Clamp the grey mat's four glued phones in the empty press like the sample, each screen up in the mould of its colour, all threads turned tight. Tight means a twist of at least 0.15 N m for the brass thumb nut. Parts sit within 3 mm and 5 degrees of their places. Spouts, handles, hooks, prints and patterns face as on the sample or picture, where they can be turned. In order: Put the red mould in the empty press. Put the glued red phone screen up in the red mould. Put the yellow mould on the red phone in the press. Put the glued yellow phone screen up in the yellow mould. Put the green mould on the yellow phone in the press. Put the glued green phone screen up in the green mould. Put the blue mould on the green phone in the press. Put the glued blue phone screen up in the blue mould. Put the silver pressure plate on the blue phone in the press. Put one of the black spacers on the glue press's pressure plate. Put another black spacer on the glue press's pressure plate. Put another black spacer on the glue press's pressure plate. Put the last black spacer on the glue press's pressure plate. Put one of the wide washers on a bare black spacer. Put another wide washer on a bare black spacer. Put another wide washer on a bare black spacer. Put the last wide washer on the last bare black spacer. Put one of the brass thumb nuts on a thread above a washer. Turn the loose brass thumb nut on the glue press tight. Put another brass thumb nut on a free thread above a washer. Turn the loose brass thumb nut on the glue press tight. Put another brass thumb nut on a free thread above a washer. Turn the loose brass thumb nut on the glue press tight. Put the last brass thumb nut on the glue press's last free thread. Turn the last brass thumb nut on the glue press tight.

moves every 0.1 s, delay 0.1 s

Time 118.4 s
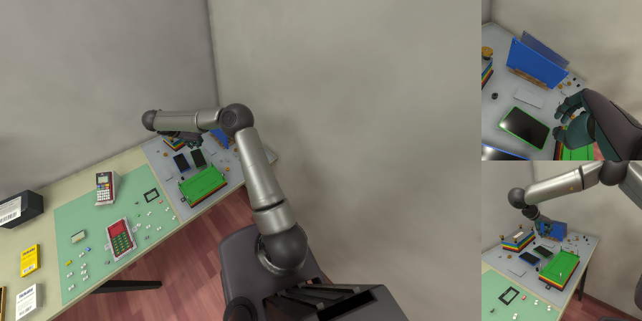C553 R440651386500600500589500545013t515533624i524560625m506560625r490540566l479539559e496576340

R501500501
hold
hold
hold
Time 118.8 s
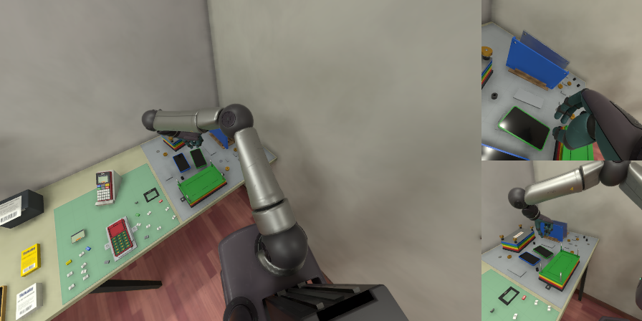C553 R440651387500600500589500545013t515533624i524560625m506560625r490540566l479539559e496576340

R500508502t500495500i500505500m500505500
R498518506t500483500i500517500m500517500
R496532511t500472500i499527500m500525500
R495540514500501500500t500475500i500526500m500526500
R496545513
